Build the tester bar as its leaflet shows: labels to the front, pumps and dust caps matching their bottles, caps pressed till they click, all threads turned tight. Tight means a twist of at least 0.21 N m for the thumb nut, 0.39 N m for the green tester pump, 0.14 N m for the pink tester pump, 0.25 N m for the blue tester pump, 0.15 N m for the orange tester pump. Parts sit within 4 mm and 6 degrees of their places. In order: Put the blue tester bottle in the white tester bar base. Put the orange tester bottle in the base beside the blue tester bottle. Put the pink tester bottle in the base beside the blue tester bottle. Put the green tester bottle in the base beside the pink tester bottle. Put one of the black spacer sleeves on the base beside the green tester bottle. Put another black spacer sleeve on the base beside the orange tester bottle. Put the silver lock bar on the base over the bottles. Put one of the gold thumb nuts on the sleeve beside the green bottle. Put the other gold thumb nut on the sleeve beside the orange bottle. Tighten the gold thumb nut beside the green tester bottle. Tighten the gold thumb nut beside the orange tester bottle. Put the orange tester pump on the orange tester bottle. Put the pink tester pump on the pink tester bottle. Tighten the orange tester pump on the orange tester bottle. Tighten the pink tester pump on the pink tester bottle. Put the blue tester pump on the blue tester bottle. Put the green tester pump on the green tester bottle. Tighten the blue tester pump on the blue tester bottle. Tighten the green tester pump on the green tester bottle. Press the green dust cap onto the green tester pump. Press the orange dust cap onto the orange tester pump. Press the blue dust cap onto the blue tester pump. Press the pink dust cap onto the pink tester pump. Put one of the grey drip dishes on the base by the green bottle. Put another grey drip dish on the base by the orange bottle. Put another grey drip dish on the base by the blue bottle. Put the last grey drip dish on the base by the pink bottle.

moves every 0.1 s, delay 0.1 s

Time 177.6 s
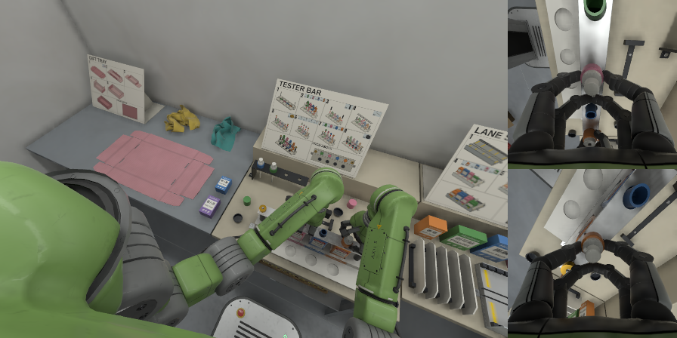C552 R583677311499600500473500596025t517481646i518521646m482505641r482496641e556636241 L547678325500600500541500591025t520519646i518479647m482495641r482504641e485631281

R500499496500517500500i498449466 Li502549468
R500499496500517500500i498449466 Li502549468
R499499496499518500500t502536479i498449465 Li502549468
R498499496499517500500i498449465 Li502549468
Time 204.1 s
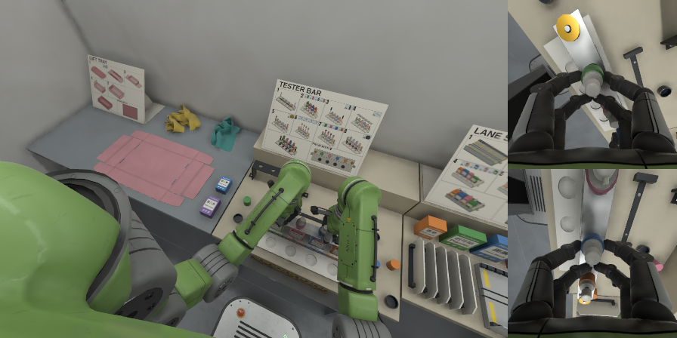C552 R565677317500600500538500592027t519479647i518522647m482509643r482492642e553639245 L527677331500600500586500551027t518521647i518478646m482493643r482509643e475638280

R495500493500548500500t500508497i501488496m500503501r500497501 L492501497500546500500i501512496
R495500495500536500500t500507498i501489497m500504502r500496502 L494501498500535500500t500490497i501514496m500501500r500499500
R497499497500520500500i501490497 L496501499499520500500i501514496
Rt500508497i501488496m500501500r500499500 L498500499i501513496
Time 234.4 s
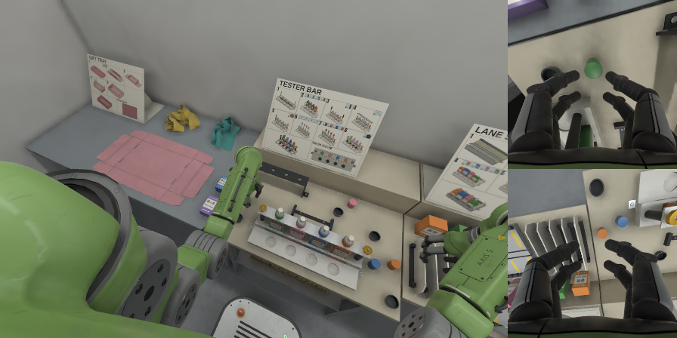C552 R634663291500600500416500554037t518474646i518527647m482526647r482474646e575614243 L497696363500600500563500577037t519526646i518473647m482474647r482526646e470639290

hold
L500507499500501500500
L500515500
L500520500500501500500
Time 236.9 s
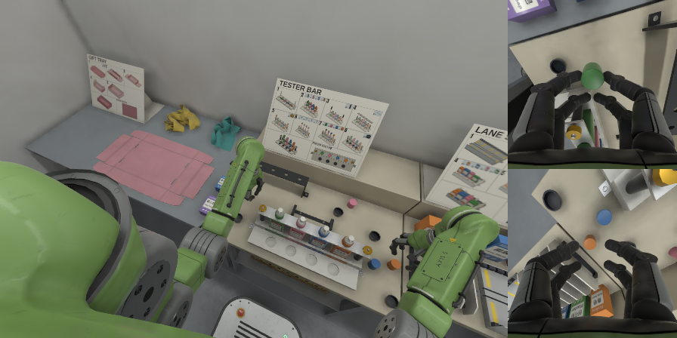C552 R623683298499600499461501592037t518474646i518527647m482526647r482474646e569626243 L499681361500600501564499576027t519522647i518478647m482491643r482510644e470632289

R512516496501541499500 L534464466
R522509491501541500500 L537470462
R524508490501535500500 L538475461
R518513492501524500500 L538478461
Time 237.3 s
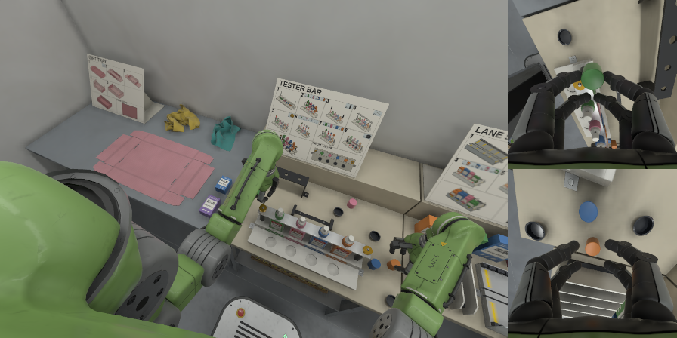C552 R627691298500600500520500598037t518474646i518527647m482526647r482474646e571631244 L512665348500600502564499576027t519522647i518478647m482491643r482510643e473625284

R509513495500514499500 L534485465
R503506498 L526495472
L516502482
L506503492
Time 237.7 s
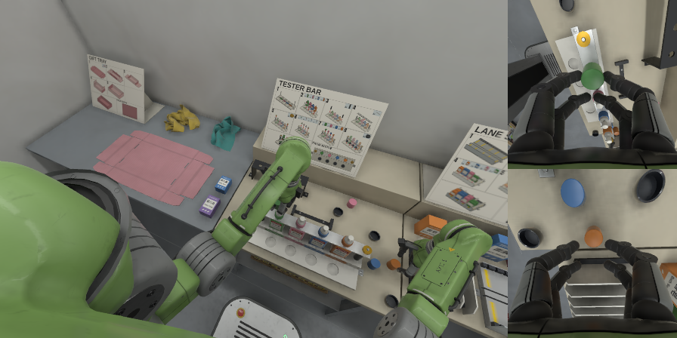C552 R632696296500600500543500590037t518474646i518527647m482526647r482474646e573632245 L526659334499600501564499576027t519522647i518478647m482491643r482510644e475620280

L501502498
hold
hold
hold
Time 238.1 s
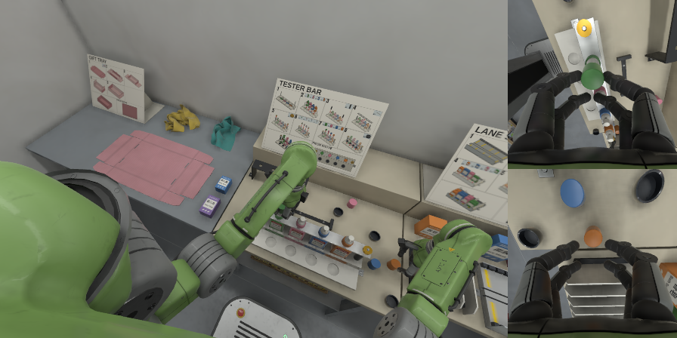C552 R632696296500600500542500591037t518474646i518527647m482526647r482474646e574632245 L528660332500600500564500576027t519522647i518478647m482491643r482510643e475621280

hold
hold
R498499500
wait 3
L498506500t500483494i500524491m500511495r500490495
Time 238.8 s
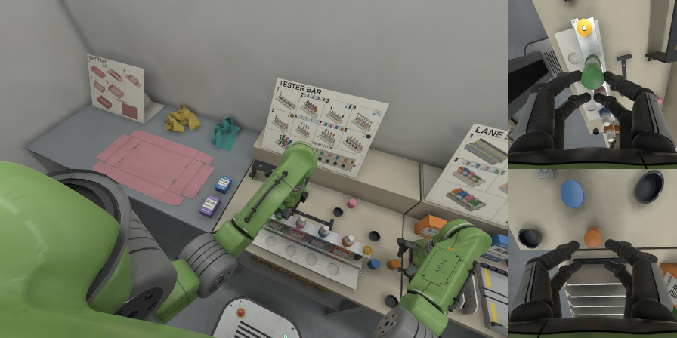C552 R632696296500600500542500591037t518474646i518527647m482526647r482474646e573632245 L528660332500600500564500576027t519522647i518478647m482491643r482510644e475621280

L497513501t500473488i500538481m500524486r500476486e498504499
L497517501t500466482i500547472m500531479r500469479e498504499
L498516500i500547471
L499513499t500466481m500529480r500471480
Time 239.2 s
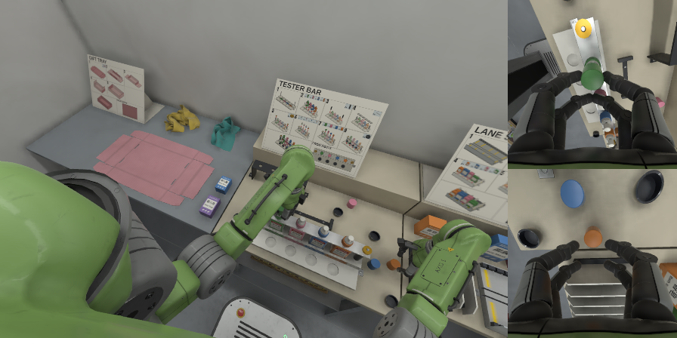C552 R632696296500600500542500591037t518474646i518527647m482526647r482474646e573632245 L527665332500600500564500576025t519520646i518479647m482496641r482505641e475622280

L499510499t500466482i500547471
L498509499
L498511499
hold
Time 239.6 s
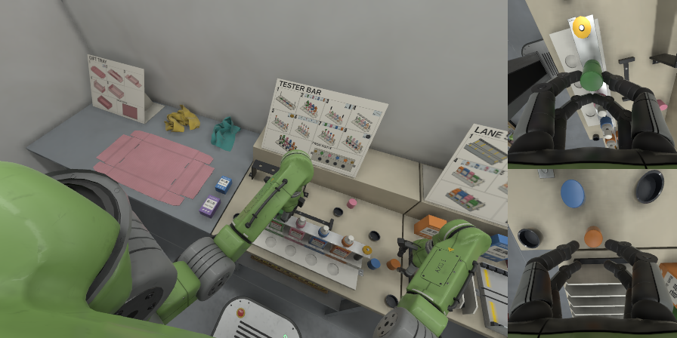C552 R632696296500600500542500591037t518474646i518527647m482526647r482474646e573632245 L527670333500600501565500576024t519519645i518479646m482496641r482505641e474624279

hold
L499505498
R500500500
R500501500 Lt500475488i500538481m500522486r500477486
R500507501 Lt500491497i500514496m500508496r500492496
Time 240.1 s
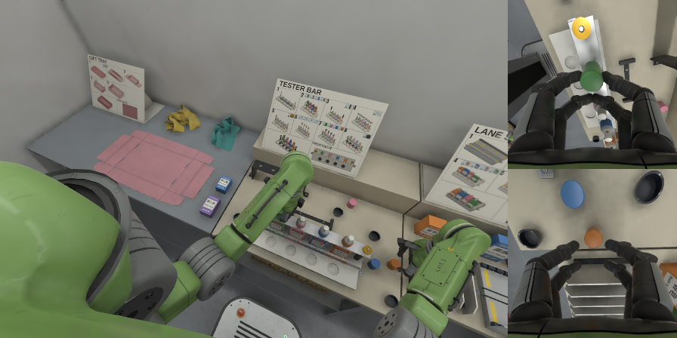C552 R632696296500600500542500591037t518474646i518527647m482526647r482474646e574632245 L527670333500600501564500576024t519519645i518479646m482496641r482505641e475625280

R500515502 L499504498t500501500i500500501m500500501r500500501
R500520501 Lt500501500i500499500m500499500r500501500
R500520500 Lt500501500i500499500m500499500r500501500
R499513499501500500500 Lt500501500i500499500m500499499r500501499
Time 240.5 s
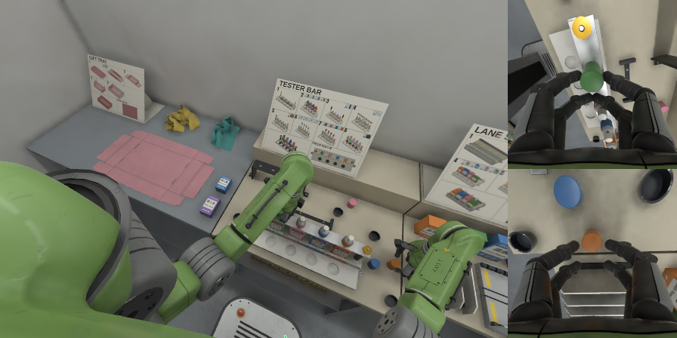C552 R632702297500600500542500591037t518474646i518527647m482526647r482474646e575633246 L527671333499600501564500576028t519521646i518477647m482494642r482507643e474625279

R499505499 L499499499t500505500i500496500m500492501r500508501
R499500499 Lt500507501i500495500m500485503r500514503
Li500496500m500484504r500515504
Lt500502500i500500499m500488503r500511503
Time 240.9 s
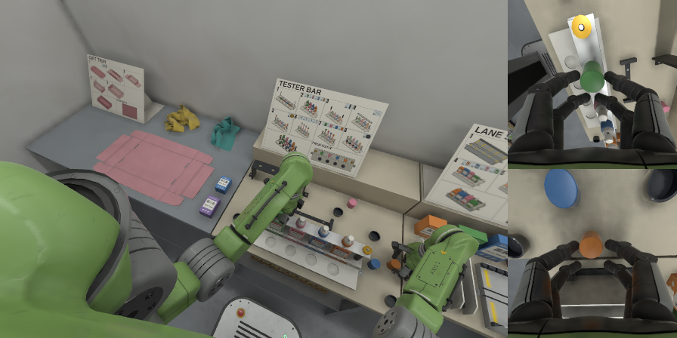C552 R632705296500600500542500591037t518474646i518527647m482526647r482474646e574634245 L527671332500600500565500576036t519526646i518473647m482487643r482514643e474625279

Lt499498500m500493502r500507502
Lm500496501
Lt500499500i500501500
Rt500505500i500494500m500494500r500505500
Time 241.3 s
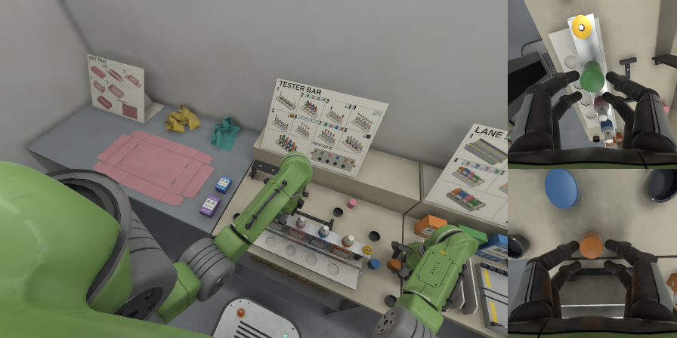C552 R632706296500600500542500591037t518474646i518527647m482526647r482474646e574634245 L527671332500600500564500576037t518526646i518473646m482475646r482525647e474625279

Rt500511500i500488500m500488500r500511500
R499499499t500511500i500488500r500511500
Rt500501499i500496498m500498498r500502499
Rt500503497i500490495m500497497r500503498
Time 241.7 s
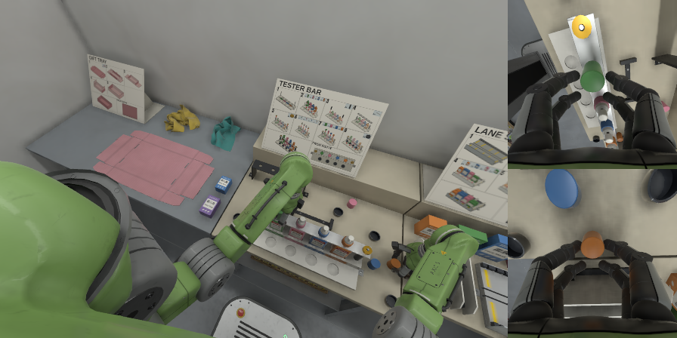C552 R632705296500600501542500591029t518479648i518523649m482516647r482483646e574634245 L527671332500600500564500576037t519527646i518474646m482474646r482526647e474625279

Rt500505497i500488495m500497497r500503498
R499493500t500510497i500488496m500493498r500506498 L498494500
R498481500 L496484502500499500500
R493466501500498500500 L487475508500498500500
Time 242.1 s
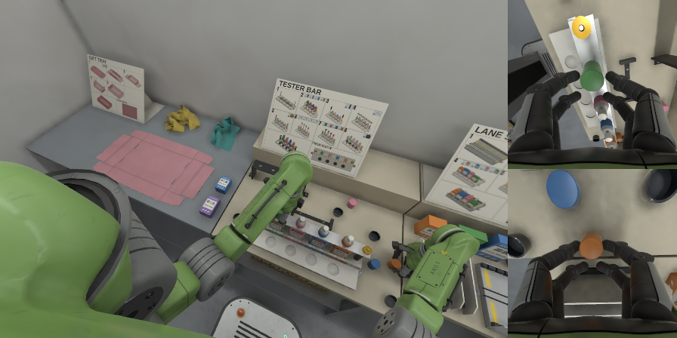C552 R632704296500600501542500591028t518477646i518521646m482512644r482486644e574634245 L527669333500600500564500576037t519527646i518474646m482474646r482526647e474625279

R484455503500495500500t500508498i500489497m500499500 L475471517500497500500
R474450506500492500500 L464476526500496500500
R464451509499489500500e493495499 L456486532499494500500e493488511
R457456512499487501500 L452495535499493500500
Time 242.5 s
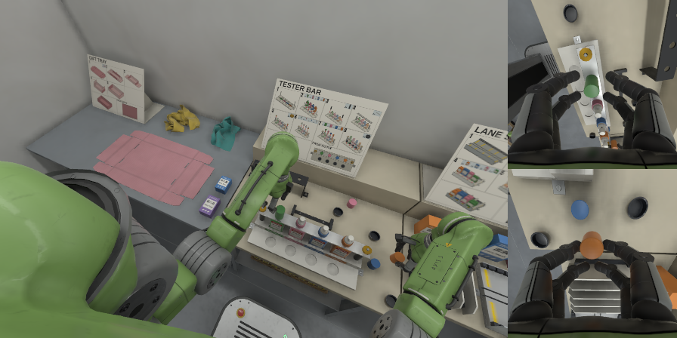C552 R625685298501600501535499594028t518478647i518522647m482510643r482488644e570631244 L516659341500600500560500580037t519527646i518474646m482474646r482526647e472619281

R452460513499486501500 L451499535500494500500
R450462513499485501500e491493500 L451502533501494501500e491498512
R450463513499485501500 L450504530501494501500
R450464513500485501500 L449507526501494501500
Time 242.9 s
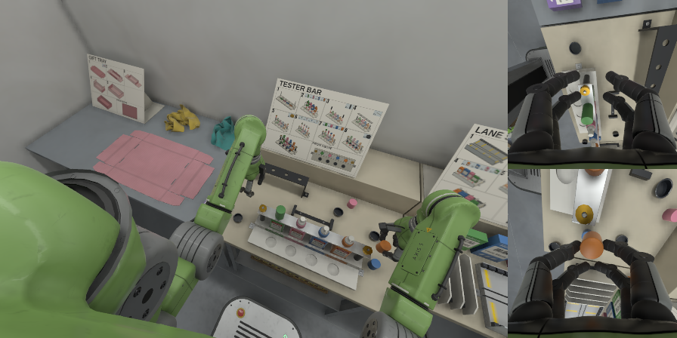C552 R606669304501600500515499599028t518478647i518522647m482510643r482488644e564629243 L497659356500600499553501585037t519527646i518474646m482474646r482526647e469617286

R449468513499484501500 L451508521501494500500
R455479511499486501500 L458509515501495500500
R466497508499490501500 L469507510501496501500
R480508504500494501500 L482504505
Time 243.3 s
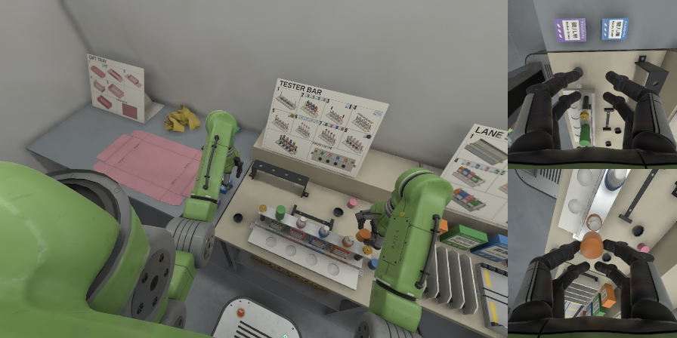C552 R587658309501600500495500600028t518478647i518522647m482510643r482488644e559623243 L478663364501600499546500589037t519527646i518474646m482474646r482526647e465618291

R492508501t500506498i500492498m500503501r500497501 L493502501
Rt500505499i500494499m500505502r500495502
R501501499
R500500499
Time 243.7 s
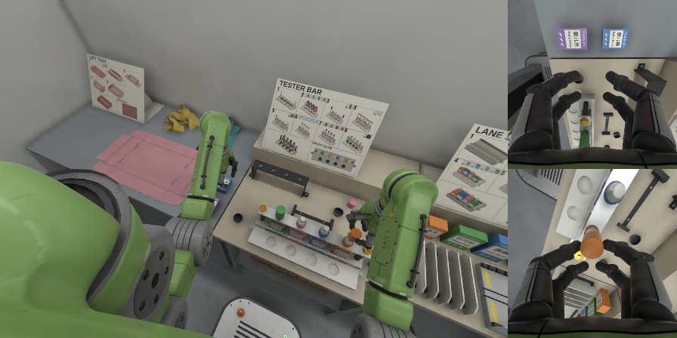C552 R583661310500600500491500600029t518478647i518522647m482513645r482485645e557624242 L475664365500600499545500589037t519527646i518474646m482474646r482526647e464619291

Rr500499500 L500499499
hold
R499503499t500509497i500487496m500495498r500505498
R499509498t500514495i500480493m500488495r500512495
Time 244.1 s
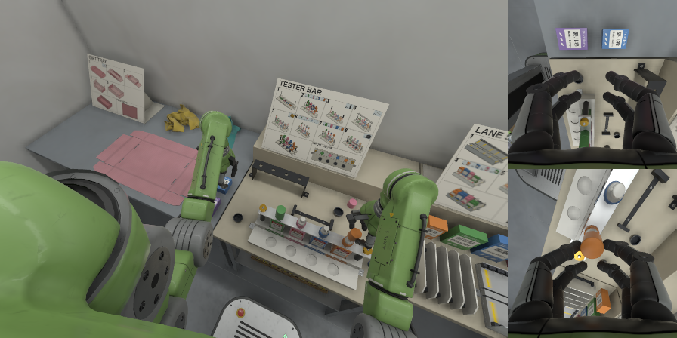C552 R583661310500600500491500600029t518478647i518523647m482515645r482484645e557625243 L475664365500600500545500589037t519527646i518474646m482474646r482526647e464619291

R499514498t500517493i500475490m500484492r500516493e499505498
R500517499m500488494e499503497
R500516499t500517494i500474490m500492497r500508497e499503497
R500512498
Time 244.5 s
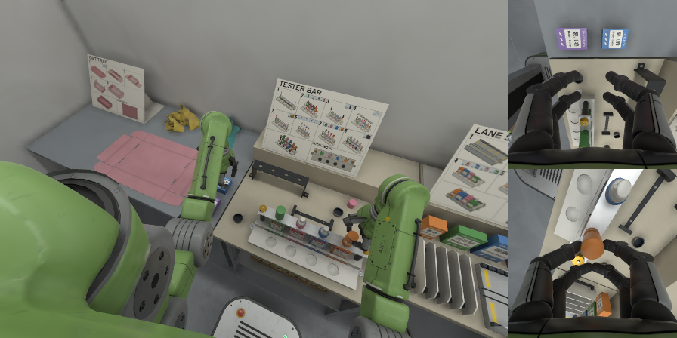C552 R583667310500600500491500600027t518479646i518522647m482505641r482493641e557627242 L475664365500600500545500589037t519527646i518474646m482474646r482526647e464620291

R500508499
R500507499
R500507499t500519493i500472489m500490496r500510496
Rt500523491i500468486m500486493r500514493
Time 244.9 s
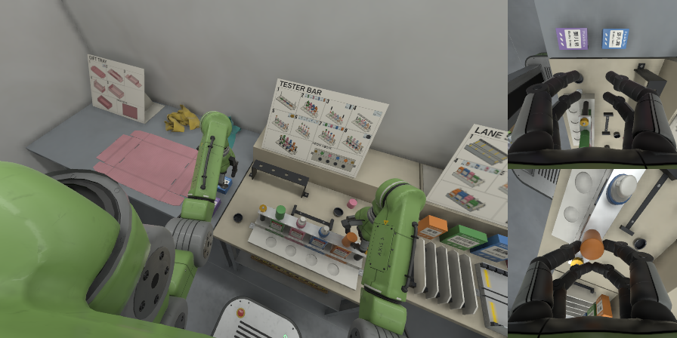C552 R583670311500600500491500600027t518479646i518521647m482505642r482493642e557628241 L475664366500600500545500589037t519527646i518474646m482474646r482526647e464620292

Rt500526489i500464483m500482490r500518490
Rt500529486i500460479m500479486r500522486
Rt500532484i500457475m500475483r500525483
Rt500517494i500476491m500487493r500513493
Rt500499500i500500501m500500501r500500501
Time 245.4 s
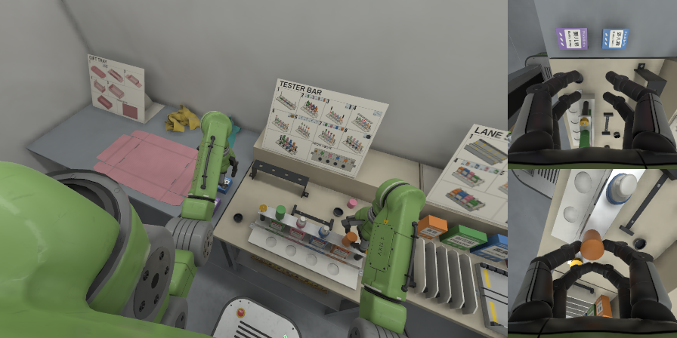C552 R584670311500600501491499600025t518480646i518521646m482504641r482494641e557629242 L475664366500600500545500589037t519527646i518474646m482474646r482526647e464620292

R499504498i500501500m500501500r500499500
Rt500498500i500502500m500502500r500498500
R500501498t500498500i500502500m500502500r500498500
Rt500497500i500502500m500502500r500498500
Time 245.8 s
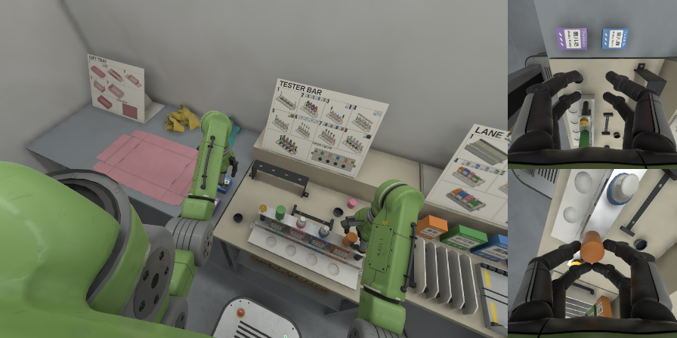C552 R583671310500600500491500600031t518477646i518523647m482506642r482491642e557629241 L475664366500600500545500589037t519527646i518474646m482474646r482526647e464619292

R500492498t500495500i500505499m500513502r500488502
R500479498i500503499m500516503r500486503
R505470496500507500500t500498500m500515503r500487503
R515468492500519500500t500501500m500510502r500492502
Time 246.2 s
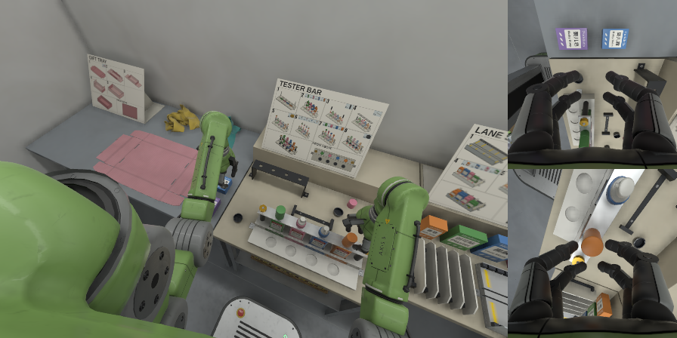C552 R583666310500600500492500600039t518472646i518527646m482518644r482481645e557627241 L475664365500600500545500589037t519527646i518474646m482474646r482526647e464619291

R523479487499530500500r500495501
R529497484499537500500m500503501r500497501
R531515483500540500500
R532523483500541500500
